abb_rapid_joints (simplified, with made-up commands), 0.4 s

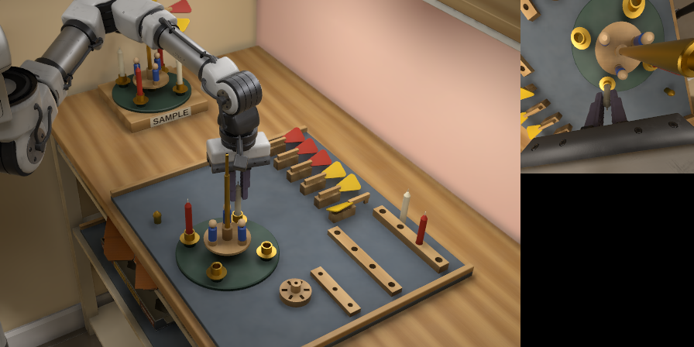R joints -45 106 91 124 -103 -80 27, 617 -120 103, 0 0 -100, -97 25 0, 13. Torso joints 661. Base. Camera 69 -1061 973, 43 67 -60, 85 -52 2
MoveAbsJ [-45.1,106.3,91.3,124.2,-103.1,-79.9,26.9], v10, fine, tool0;
g_MoveTo 12.8;
Set_torso [661.3];
Set_base [0.0,0.0,0.0];

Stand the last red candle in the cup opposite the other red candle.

MoveAbsJ [-45.4,106.5,90.7,124.3,-103.5,-80.1,26.8], v10, fine, tool0;
g_MoveTo 21.9;
Set_base [-0.2,0.0,0.0];
